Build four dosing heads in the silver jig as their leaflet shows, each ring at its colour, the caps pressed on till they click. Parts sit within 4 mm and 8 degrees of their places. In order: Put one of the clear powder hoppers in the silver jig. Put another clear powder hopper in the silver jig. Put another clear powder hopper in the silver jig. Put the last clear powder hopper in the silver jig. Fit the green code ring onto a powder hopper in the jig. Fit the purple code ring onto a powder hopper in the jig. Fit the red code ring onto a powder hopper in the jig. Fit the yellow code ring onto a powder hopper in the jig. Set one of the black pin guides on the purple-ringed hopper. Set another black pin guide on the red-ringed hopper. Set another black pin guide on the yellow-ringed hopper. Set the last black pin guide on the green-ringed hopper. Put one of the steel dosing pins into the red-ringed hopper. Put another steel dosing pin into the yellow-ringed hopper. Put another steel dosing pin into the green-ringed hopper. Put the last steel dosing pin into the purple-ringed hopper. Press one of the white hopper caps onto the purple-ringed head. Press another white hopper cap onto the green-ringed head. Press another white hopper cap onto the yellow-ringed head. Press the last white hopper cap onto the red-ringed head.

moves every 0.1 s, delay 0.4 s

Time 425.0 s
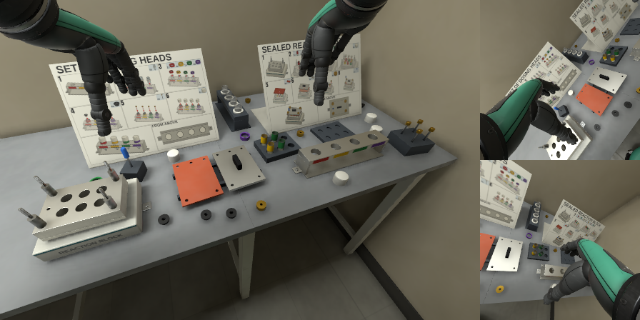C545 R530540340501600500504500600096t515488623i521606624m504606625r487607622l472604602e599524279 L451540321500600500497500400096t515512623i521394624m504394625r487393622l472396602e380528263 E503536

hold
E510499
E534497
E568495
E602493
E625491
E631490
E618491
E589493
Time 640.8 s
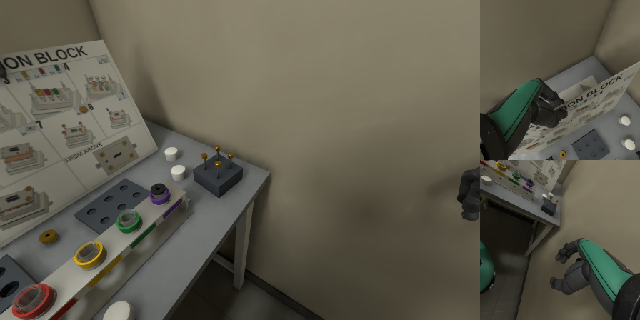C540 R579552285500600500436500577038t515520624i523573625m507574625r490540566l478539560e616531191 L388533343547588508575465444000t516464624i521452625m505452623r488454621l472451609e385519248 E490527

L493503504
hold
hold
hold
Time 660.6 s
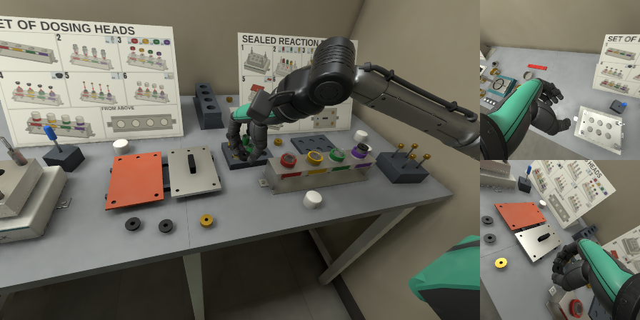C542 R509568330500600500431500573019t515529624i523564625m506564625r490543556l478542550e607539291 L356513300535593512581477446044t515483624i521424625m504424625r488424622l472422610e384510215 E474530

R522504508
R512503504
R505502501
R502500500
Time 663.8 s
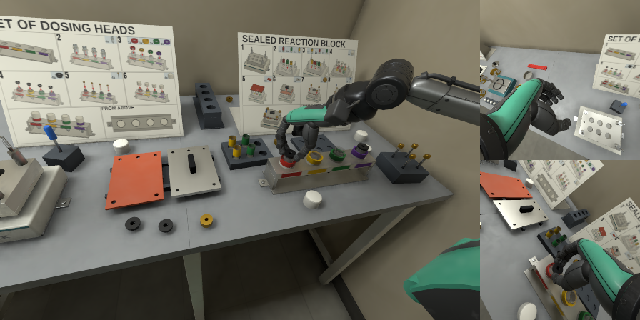C542 R534573339500600500432500573019t515529624i523564625m506564625r490543556l478542550e618526271 L356513300535593512581477446044t515483624i521424625m504424625r488424622l472422610e384510215 E474530

hold
Rt500511497
hold
Rt500505498i500498499m500498499
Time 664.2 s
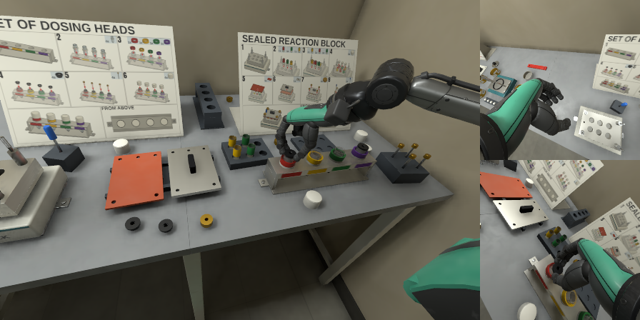C542 R534573339500600500432500573019t515529624i523564625m506564625r490543556l478542550e618526271 L356513300535593512581477446044t515483624i521424625m504424625r488424622l472422610e384510215 E474530

Rt501500500i500501500m500499500
Rt501499500m500501500
Rt500498500i500502500m500502500
Rt500498500i500502500m500503500
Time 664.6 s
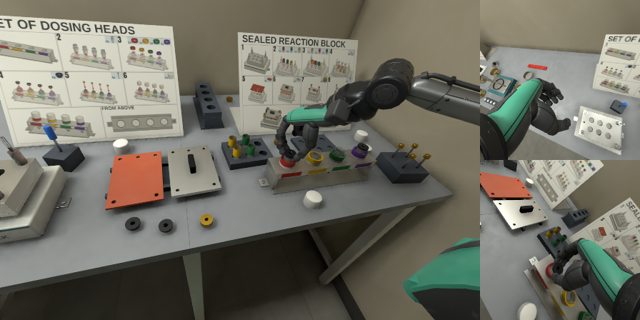C542 R534573339500600500432500573019t514529624i523564625m506564625r490543556l478542550e618526271 L356513300535593512581477446044t515483624i521424625m504424625r488424622l472422610e384510215 E474530

Rt500497500i500504500m500503500
Rt500495500i500506500m500505500r500499502l500499501
Rr500498506l501498505
Rm500503500r500499504l500498504
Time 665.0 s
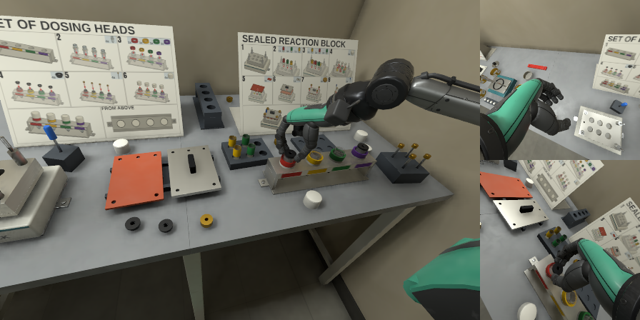C542 R534573339500600500432500573024t514527624i524566625m506566625r490543556l478542550e618526271 L356513300535593512581477446044t515483624i521424625m504424625r488424622l472422610e384510215 E474530

Rt501498500r500499503l501499506
Ri500501500r500498504
Rl501499504
R500497500r500499503l500500502
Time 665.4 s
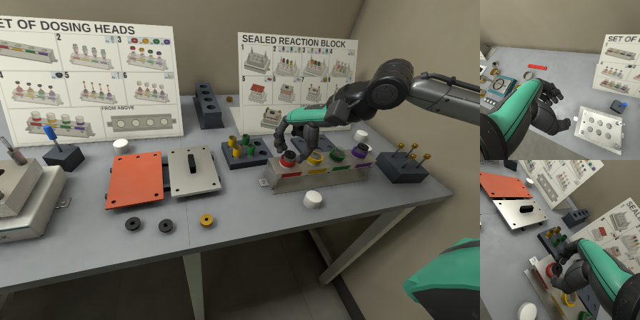C542 R534573339500600500432500573034t514522624i524571625m506571625r490541560l478540554e618526271 L356513300535593512581477446044t515483624i521424625m504424625r488424622l472422610e384510215 E474530

R500495499l500500501
R500491499r500501501
R500488499t500499500i500501500m500502500r500501501
R495487497500498501500
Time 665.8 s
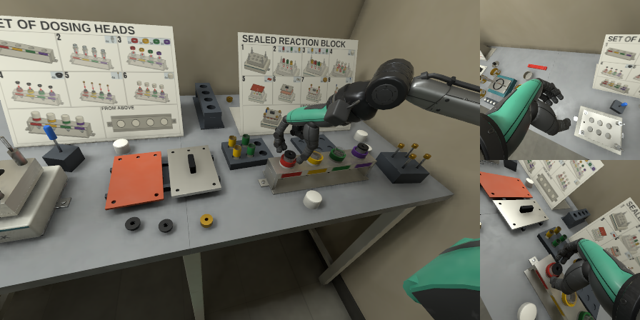C542 R534573339500600500432500573036t515521624i524572625m506572625r490539564l479539559e618526271 L356513300535593512581477446044t515483624i521424625m504424625r488424622l472422610e384510215 E474530

R486491493500495500500r500500501
R473496488500492500500
R461500483500489500500
R454503479500487500500
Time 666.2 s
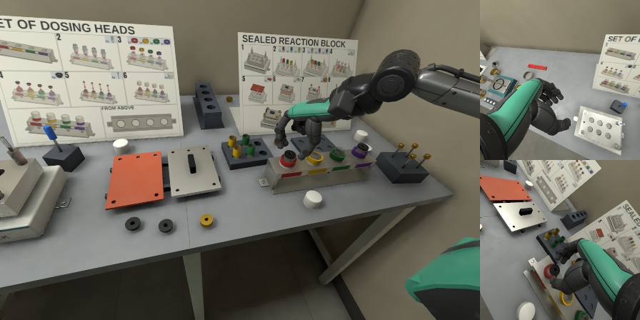C542 R534569339500600500432500573037t515521624i524573625m506573625r490540565l479539559e618526271 L356513300535593512581477446044t515483624i521424625m504424625r488424622l472422610e384510215 E474530

R452505477500486500500
R451507476500486500500
R451507476500486500500
R451507476500486501500
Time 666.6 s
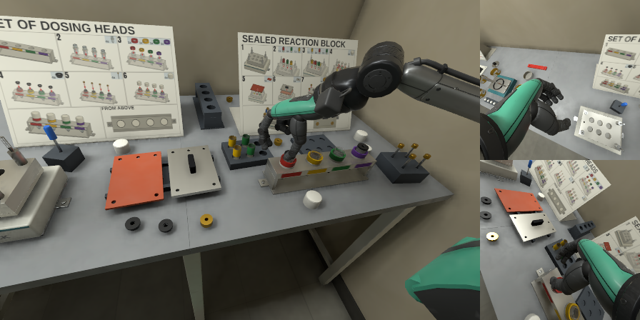C542 R522568333500600500423500564038t515520624i524573625m506574625r490540566l479539559e616529277 L356513300534593512581477446044t515483624i521424625m504424625r488424622l472422610e384510215 E474530

R451507477500486501500e463522533
R451508477500486500500e459520531
R451508477500486500500e456519529
R451510476500486500500e454518525
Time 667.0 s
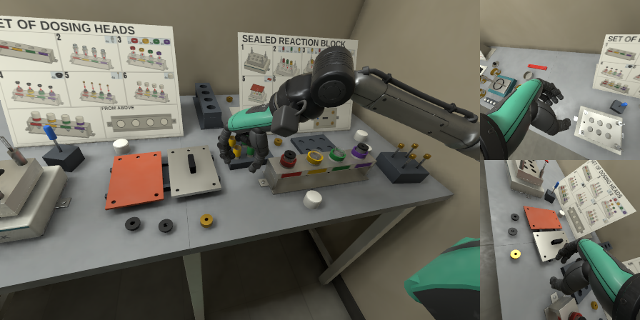C542 R503570324501600500412500548038t515520624i524573625m506574625r490540566l479539559e606540292 L356513300534593512581477446044t515483624i521424625m504424625r488424622l472422610e384510215 E474530

R451511477500486501500
R452512477500486501500
R454515477500486501500
R459517480500486501500
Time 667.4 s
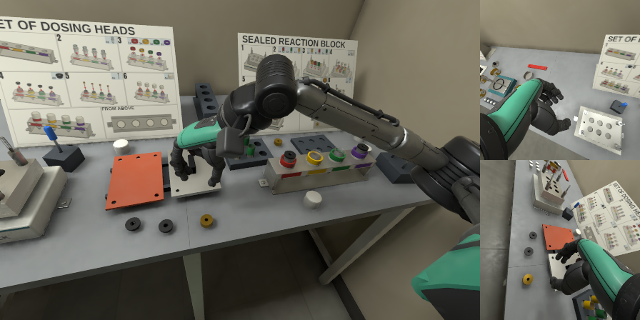C542 R483574314500600500405500530038t515520624i524573625m506574625r490540566l479539559e589549305 L356513300534593512581477446044t515483624i521424625m504424625r488424622l472422610e384510215 E474530

R466519484500486501500
R478518490500488501500
R488516494500491501500
R496510498500495501500
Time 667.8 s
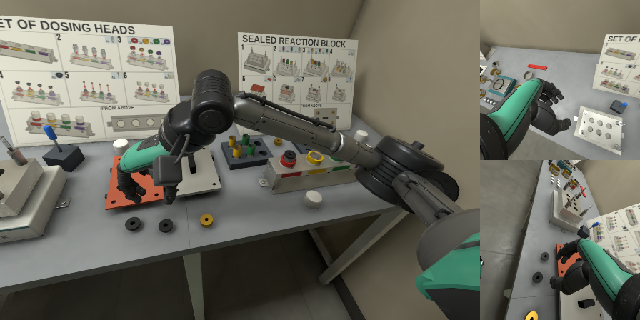C542 R464579305500600500401500510038t515520624i524574625m506574625r490540566l479539559e570555312 L356513300534593512581477446044t515483624i521424625m504424625r488424622l472422610e384510215 E474530

R499505499
hold
R500500500500500500500
hold
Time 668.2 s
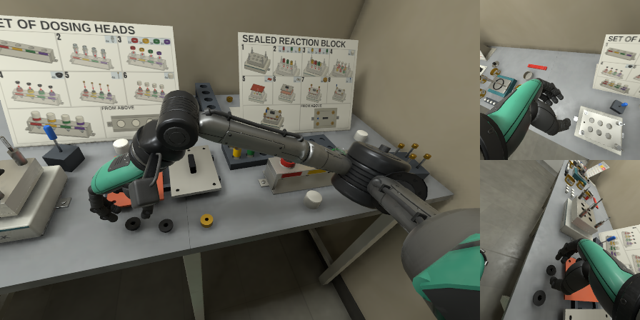C542 R456586301500600500400500495038t515520624i524574625m506574625r490540566l479539559e561560313 L356513300534593512581477446044t515483624i521424625m504424625r488424622l472422610e384510215 E474530

hold
R500500500
R500502501
R499504501
R499505501
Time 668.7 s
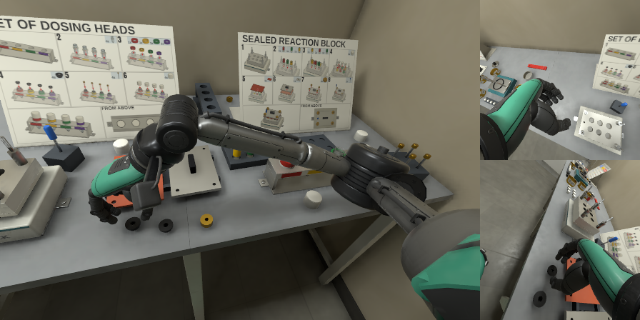C542 R455587301500600500400500494038t515520624i524574625m506574625r490540566l479539559e560560312 L356513300535593512581477446044t515483624i521424625m504424625r488424622l472422610e384510215 E474530

R500506500
R500506500
R500506500
R500505500
R500506500
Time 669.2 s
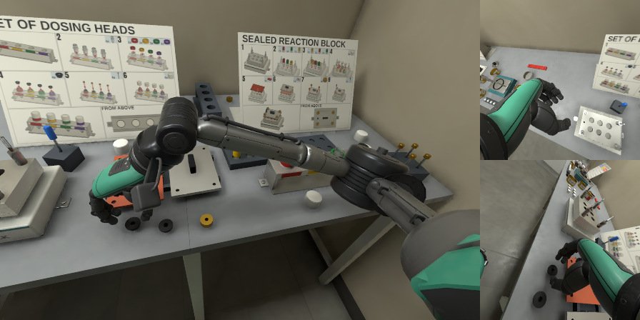C542 R455588301500600500400500494038t515520624i524574625m506574625r490540566l479539559e560561312 L356513300535593512581477446044t515483624i521424625m504424625r488424622l472422610e384510215 E474530

R500506500
R501506499
R501505499
R500503500
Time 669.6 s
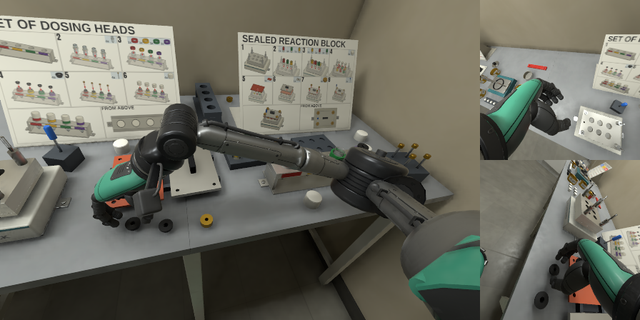C542 R455591302500600500400500494038t515520624i524574625m506574625r490540566l479539559e561562312 L356513300535593512581477446044t515483624i521424625m504424625r488424622l472422610e384510215 E474530

R500502500
R500502500
R500502500
R500502500
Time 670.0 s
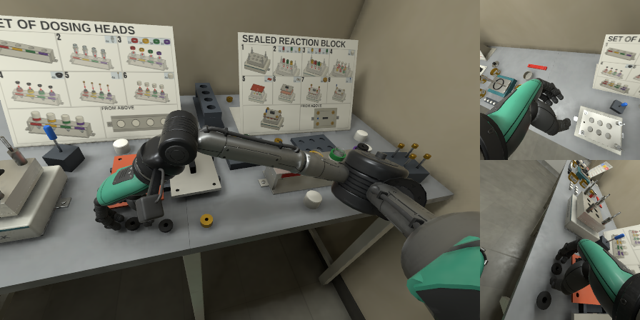C542 R455593301500600500400500494038t515520624i524574625m506574625r490540566l479539559e561563311 L356513300535593512581477446044t515483624i521424625m504424625r488424622l472422610e384510215 E474530

R500503500
R500500500
Rt500500501
hold
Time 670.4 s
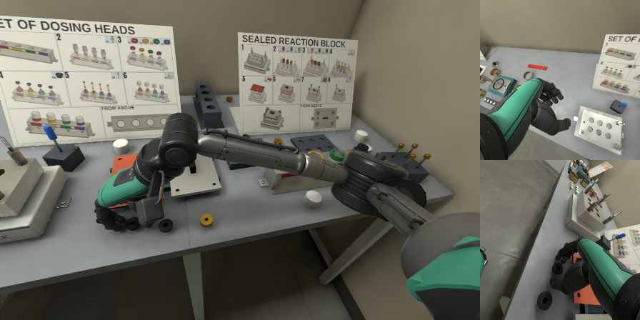C542 R455594302499600500400499494038t515520624i524573625m506574625r490540566l479539559e561563311 L356513300534593512581477446044t515483624i521424625m504424625r488424622l472422610e384510215 E474530

hold
hold
Rt499500500
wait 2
R501500500t500502500i500499500m500499500
Rt500508499i500493500m500493500
Rt500513499i500489500m500489500
Rt500512500i500489500m500489500
Rt500502500i500499500m500499500
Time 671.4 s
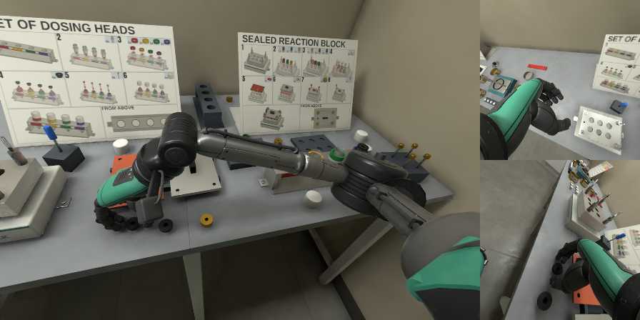C542 R455594301500600500400500494038t515520625i524573625m506574625r490540566l479539559e561563311 L356513300535593512581477446044t515483624i521424625m504424625r488424622l472422610e384510215 E474530

Rt501505498i499499499m500500499r500501498l500500499
R500500500t501510496i499497498m500497498r500500497l501500497
Rt501511497m500496498r500500497
Rt501510497i499493498m500494498r500500497l501501497
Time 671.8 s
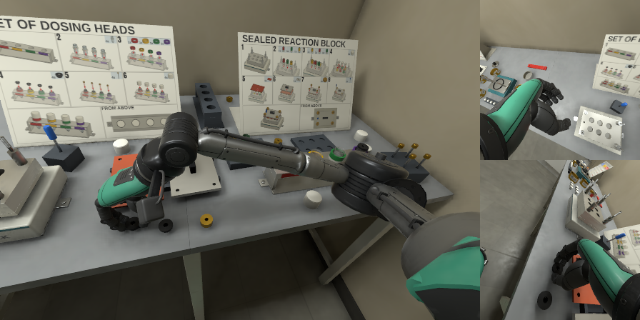C542 R455594301500600500400500494020t515529625i524564626m506565626r490540566l479539559e561563311 L356513300535593512581477446044t515483624i521424625m504424625r488424622l472422610e384510215 E474530

Rr500500497
Rr500500497l500500498
Ri499494499r500500497l500500498
hold
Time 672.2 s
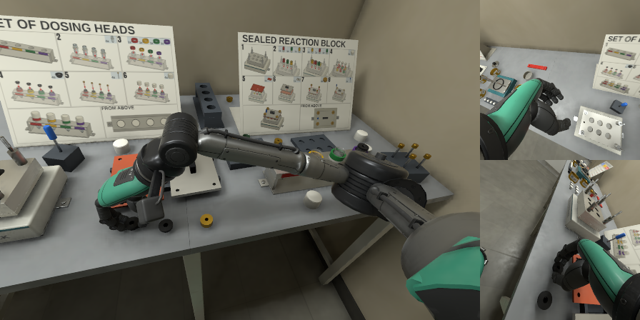C542 R455594301500600500400500494020t515531623i524566625m506566625r490540563l479539557e561563311 L356513300535593512581477446044t515483624i521424625m504424625r488424622l472422610e384510215 E474530

Rr500501497l500501498
R500498500
R500493500
R500486500r499501499l500501499
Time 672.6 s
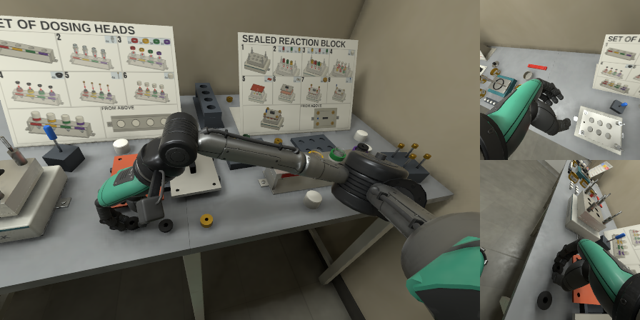C542 R455594301500600500400500494019t515531623i524565625m506565625r490540559l479540554e561563311 L356513300535593512581477446044t515483624i521424625m504424625r488424622l472422610e384510215 E474530

R500479499
R504475501
R513473505500501500500r500501499l500500499
R525474510500503500500
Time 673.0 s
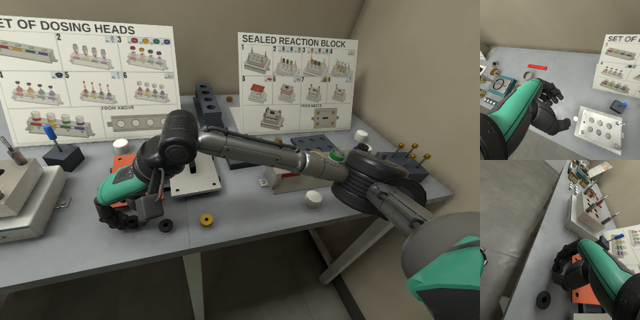C542 R455592302499600500400499494019t515531623i524565625m506565625r490541557l479541552e561563311 L356513300535593512581477446044t515483624i521424625m504424625r488424622l472422610e384510215 E474530

R537476516500506500500
R546479520500507500500
R551483522500507499500
R552486522500507499500
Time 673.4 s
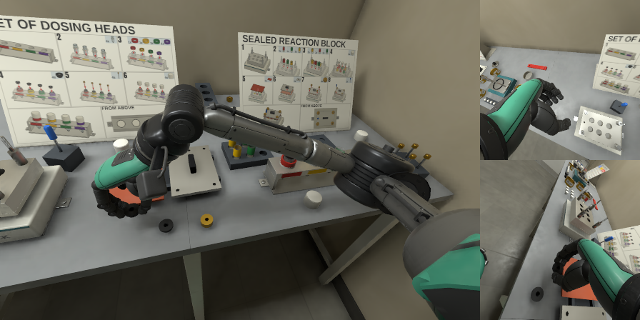C542 R458582303499600500400499495019t515531623i524565625m506565625r490542556l478542551e562559313 L356513300535593512581477446044t515483624i521424625m504424625r488424622l472422610e385510215 E474530

R552488522500508499500e550480478
R552489522500508500500
R552489522499507500500
R552490522499507499500
